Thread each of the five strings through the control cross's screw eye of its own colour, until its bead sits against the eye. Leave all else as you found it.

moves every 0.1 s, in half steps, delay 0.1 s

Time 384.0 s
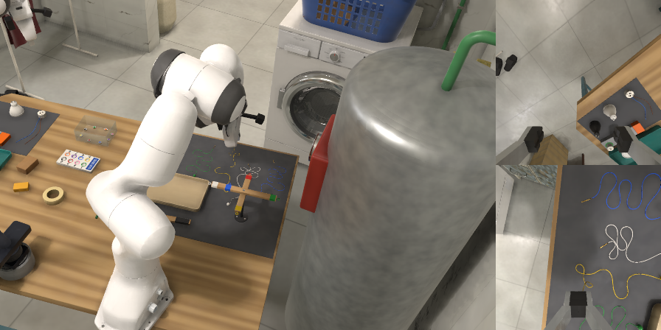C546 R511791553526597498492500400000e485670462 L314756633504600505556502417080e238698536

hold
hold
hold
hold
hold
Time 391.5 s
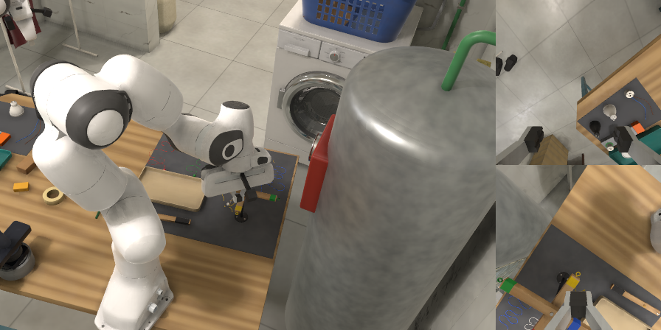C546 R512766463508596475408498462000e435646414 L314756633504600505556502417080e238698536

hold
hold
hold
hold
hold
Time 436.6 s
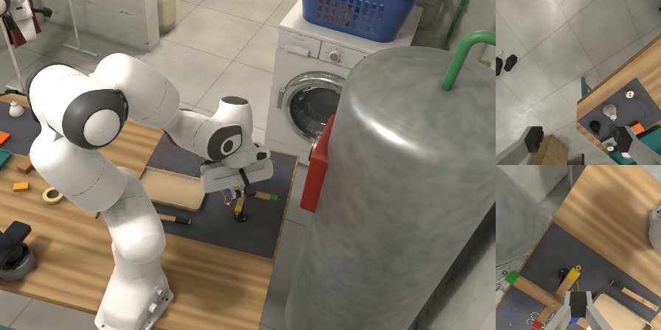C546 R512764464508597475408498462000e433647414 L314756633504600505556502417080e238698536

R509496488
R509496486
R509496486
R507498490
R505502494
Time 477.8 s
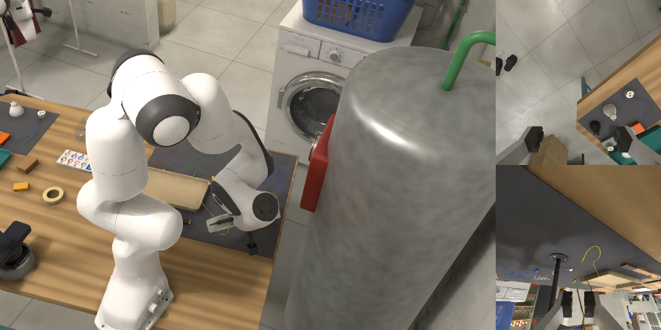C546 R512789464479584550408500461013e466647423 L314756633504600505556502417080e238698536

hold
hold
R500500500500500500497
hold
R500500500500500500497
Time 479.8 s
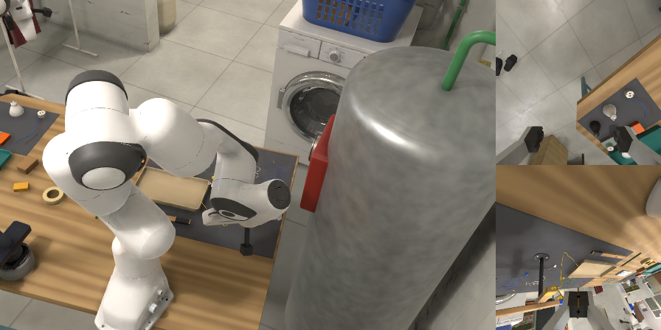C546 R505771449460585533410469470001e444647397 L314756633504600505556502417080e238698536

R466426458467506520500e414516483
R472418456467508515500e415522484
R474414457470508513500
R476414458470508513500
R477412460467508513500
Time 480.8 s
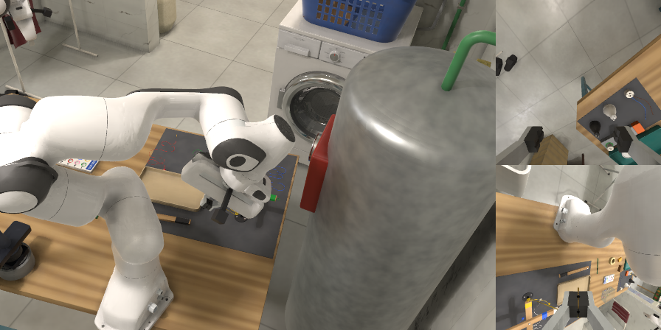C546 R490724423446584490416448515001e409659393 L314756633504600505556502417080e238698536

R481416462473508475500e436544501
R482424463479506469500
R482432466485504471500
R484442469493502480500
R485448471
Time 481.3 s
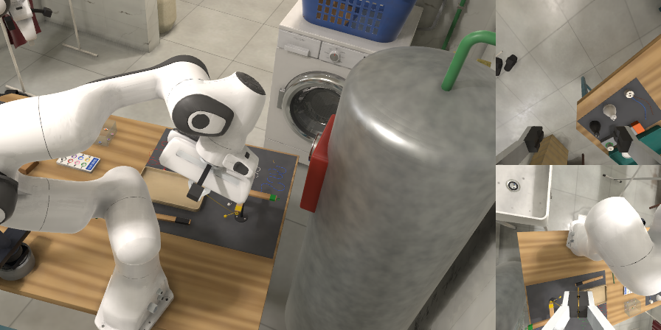C546 R486704413468592478408475529001e393673392 L314756633504600505556502417080e238698536

R484452472500498500500
R485452474e497504502
R487458477
R488466481
R492476486
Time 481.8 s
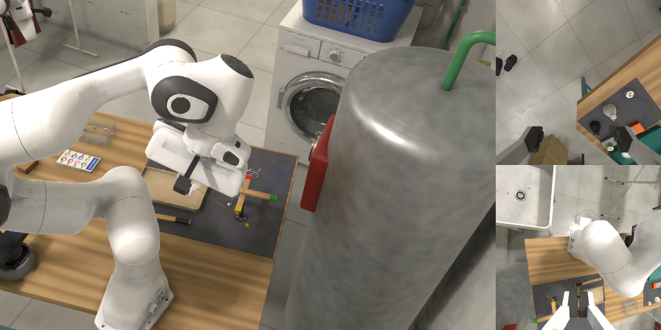C546 R482692406468592478407475528001e392674392 L314756633504600505556502417080e238698536

R497486492
R499494496
hold
hold
hold
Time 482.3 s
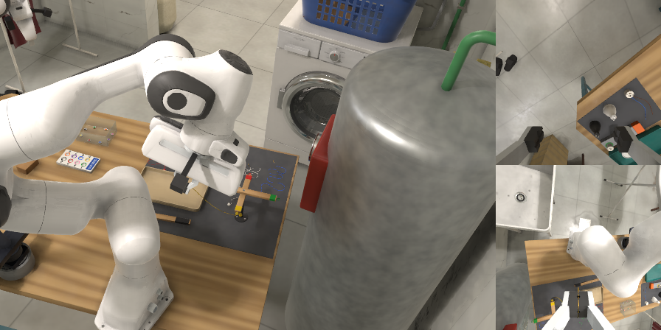C546 R481691404468592478407475528001e392674391 L314756633504600505556502417080e238698536

hold
hold
hold
hold
hold
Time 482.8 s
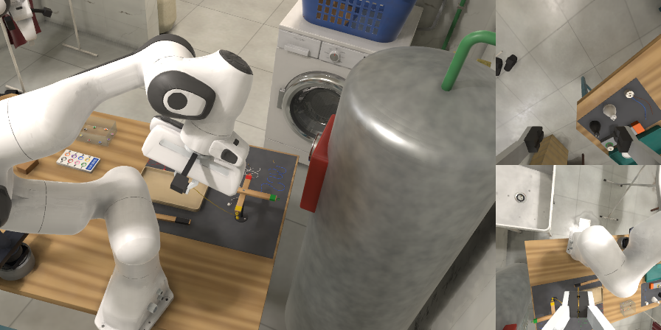C546 R481691404468592478407475528001e392674391 L314756633504600505556502417080e238698536

hold
hold
hold
hold
hold
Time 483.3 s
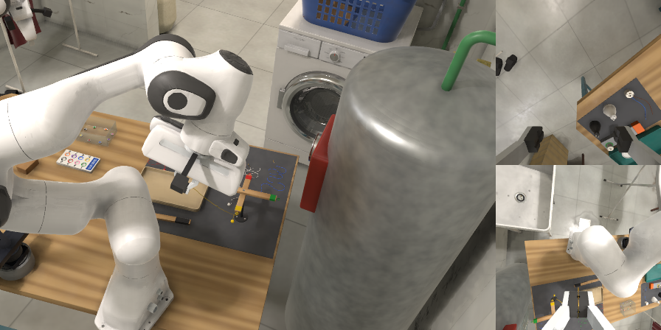C546 R481691404468592478407474528001e392674391 L314756633504600505556502417080e238698536

hold
hold
hold
hold
hold
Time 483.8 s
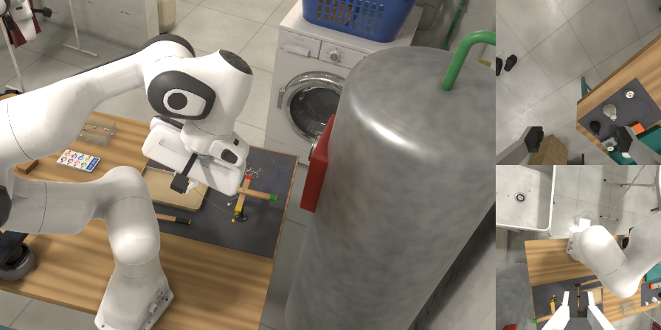C546 R481691404468592478407475528001e392674391 L314756633504600505556502417080e238698536

hold
hold
hold
hold
hold
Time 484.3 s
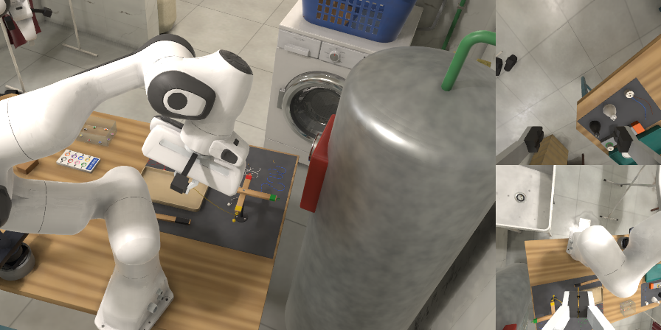C546 R481691404468592478407475528001e392674391 L314756633504600505556502417080e238698536

hold
hold
hold
hold
hold
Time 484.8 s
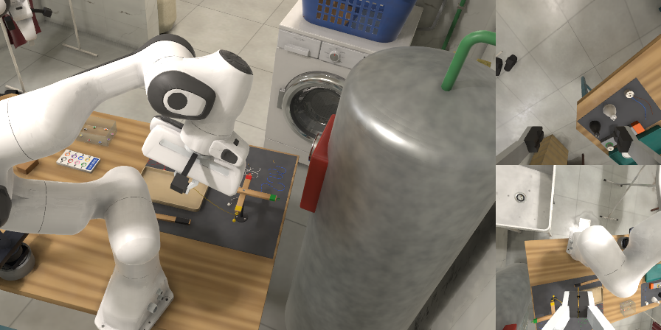C546 R481691404468592478407475528001e392674391 L314756633504600505556502417080e238698536

hold
hold
hold
hold
hold
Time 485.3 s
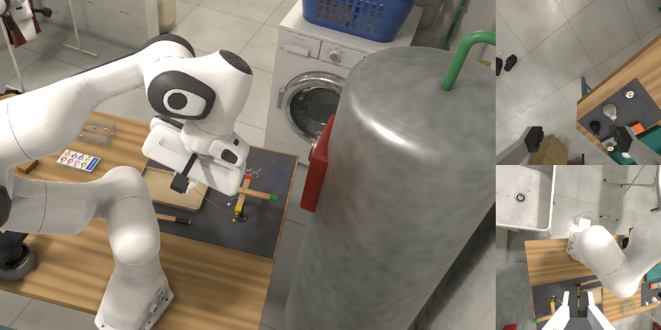C546 R481691404468592478407475528001e392674391 L314756633504600505556502417080e238698536

hold
hold
hold
hold
R496490495
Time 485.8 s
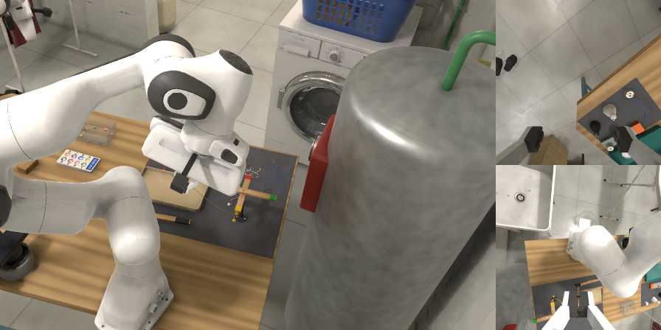C546 R481691404468592478407475528001e392674391 L314756633504600505556502417080e238698536

R493478488
R489472483
R489470483
R493476485
R496486491
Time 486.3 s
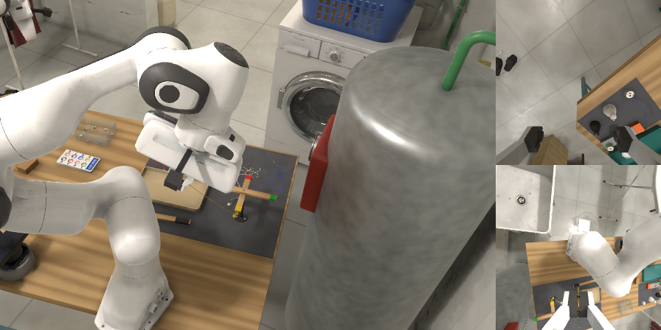C546 R479684400468592478407475528001e393674391 L314756633504600505556502417080e238698536

R498494497
R499496498
hold
hold
R500500500
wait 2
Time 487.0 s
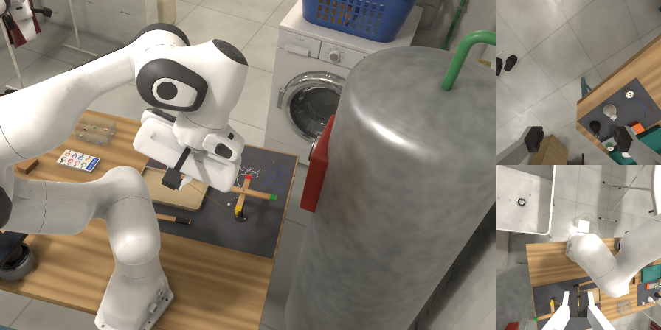C546 R479683400468592478407475528001e393674391 L314756633504600505556502417080e238698536

R503506500503498508500
R507512502508496517500
R512520506515494526500e534466505
R517528509519492535500
R527546512522488539500
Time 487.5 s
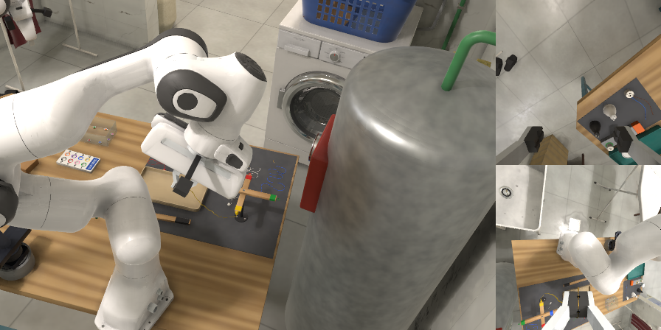C546 R481687401451586485413454520001e400667391 L314756633504600505556502417080e238698536

R539562515523482533500
R549576518519478518500
R555584519516476501500
R560590520512474483500e517498482
R563594520509474473500
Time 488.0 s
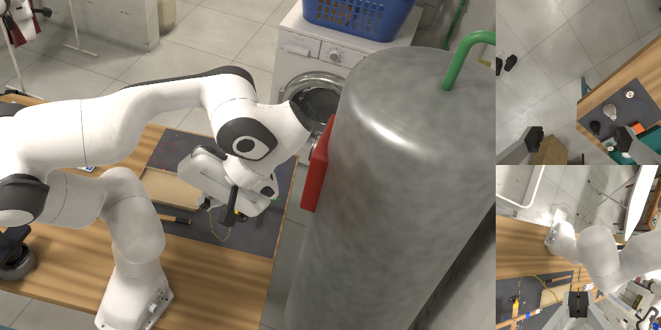C546 R495708406444582487418443493001e413660387 L314756633504600505556502417080e238698536

R561592521508474471500
R560588520511474474500
R557590522513472477500
R551596524515470483500
R538602524517468489500
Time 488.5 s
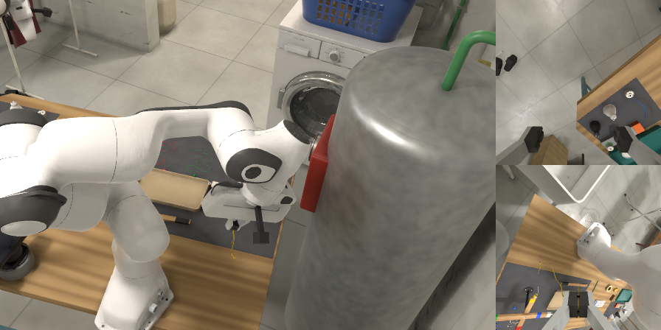C546 R510734412463592485415460465001e420658382 L314756633504600505556502417080e238698536

R522606526518468494500
R505610529516468498500
R493612530517468499500
R486610531517468499500
R482608529516470501500
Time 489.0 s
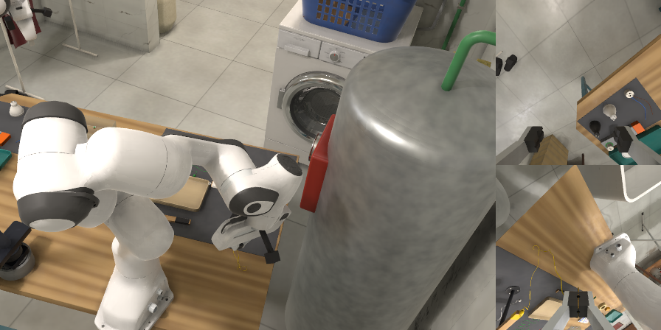C546 R511765420466593489431468435001e436653384 L314756633504600505556502417080e238698536

R482608529514470499500
R483606531516472498500
R488598527514476499500
R491586522510482500500
R498568514507490500500
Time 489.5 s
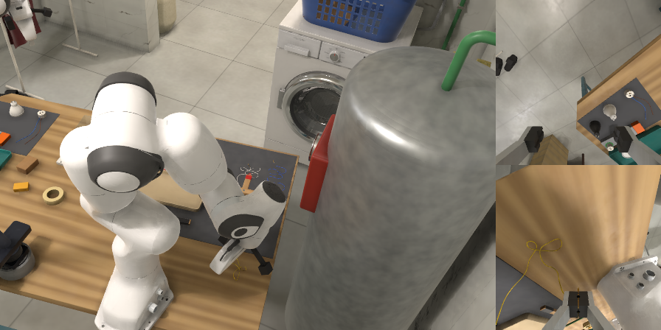C546 R507793428466594492451475417001e464647406 L314756633504600505556502417080e238698536

R504550509503496498500 L500500500
R509540506e536518623
R507532502e528522597
R502526503
R502516503
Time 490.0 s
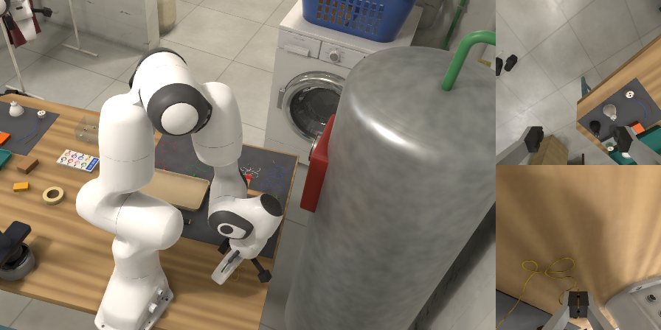C546 R508803429467594493452477415001e474651436 L314756633504600505556502417080e238698536

R501510502500500500524
hold
hold
hold
hold
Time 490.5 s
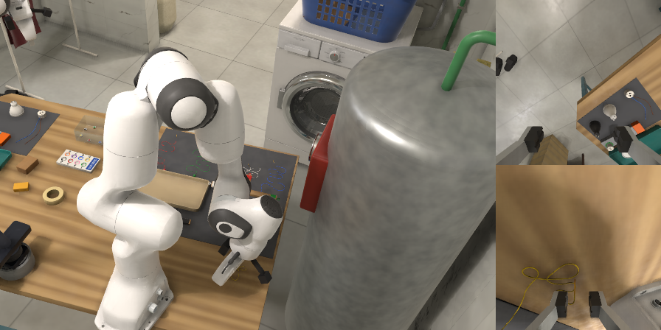C546 R508804429467594493452477415025e475652438 L314756633504600505556502417080e238698536

hold
hold
hold
hold
hold
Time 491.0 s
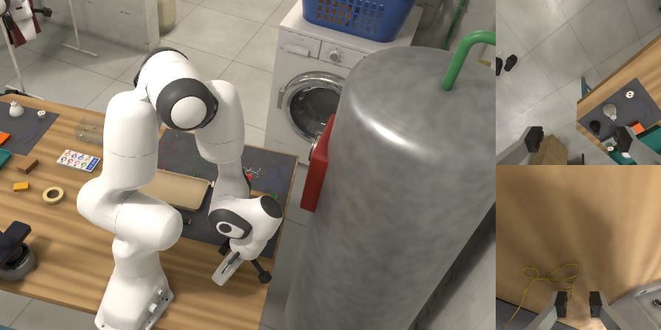C546 R508804429467594493452477415025e475652438 L314756633504600505556502417080e238698536

hold
hold
hold
hold
hold
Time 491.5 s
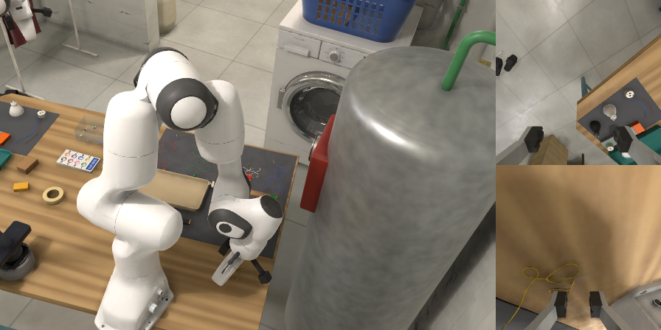C546 R508804429467594493452477415025e475652438 L314756633504600505556502417080e238698536

hold
hold
hold
hold
hold
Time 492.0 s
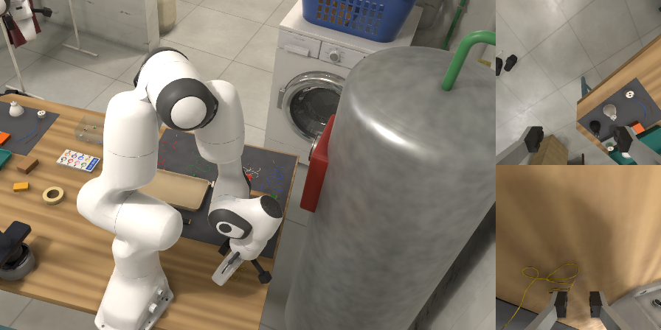C546 R508804429467594493452477415025e475652438 L314756633504600505556502417080e238698536

hold
hold
hold
hold
hold
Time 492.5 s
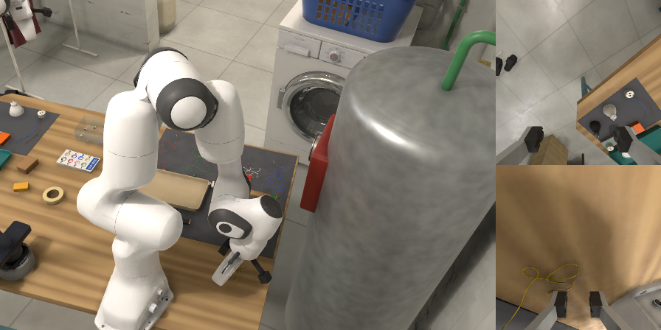C546 R508804429467594493452477415025e475652438 L314756633504600505556502417080e238698536

hold
hold
hold
hold
hold
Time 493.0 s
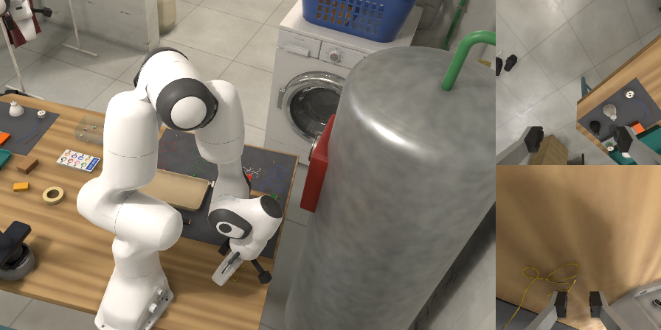C546 R508804429467594493452477415025e475652438 L314756633504600505556502417080e238698536

hold
hold
hold
hold
hold
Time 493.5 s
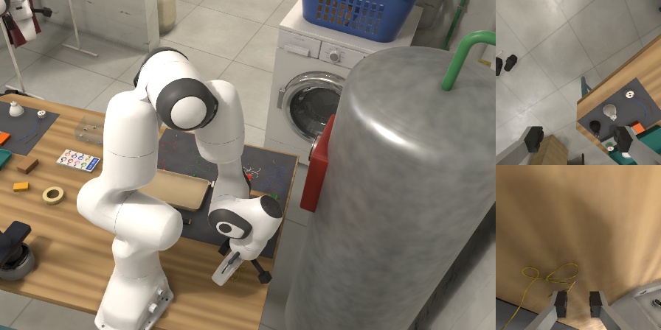C546 R508804429467594493452477415025e475652438 L314756633504600505556502417080e238698536

hold
hold
hold
hold
hold
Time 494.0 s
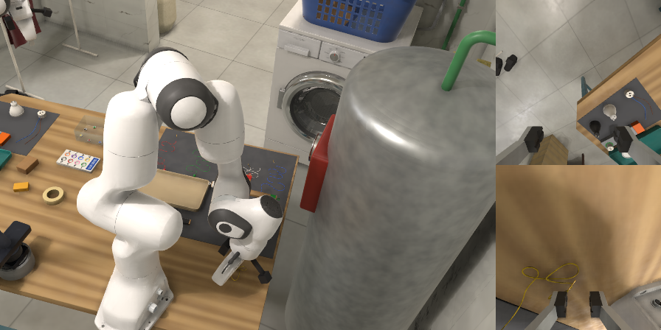C546 R508804429467594493452477415025e475652438 L314756633504600505556502417080e238698536

hold
hold
hold
hold
R503490500
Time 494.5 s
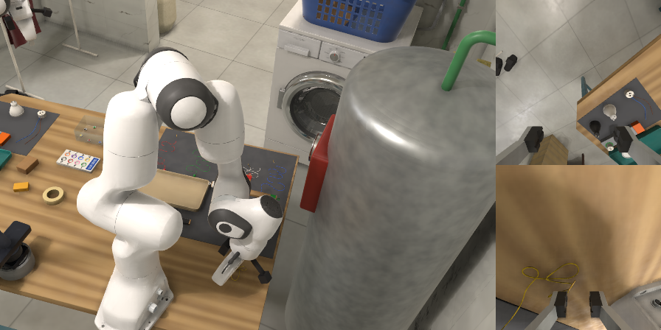C546 R508804429467594493452477415025e475652438 L314756633504600505556502417080e238698536

R507478502
R512462506
R513452507
R510462507
R507478502
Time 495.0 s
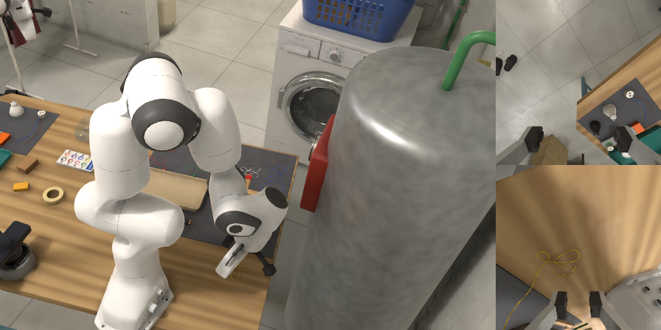C546 R511795431467594493452477415025e469647417 L314756633504600505556502417080e238698536

R503490500
hold
R500500500
hold
hold
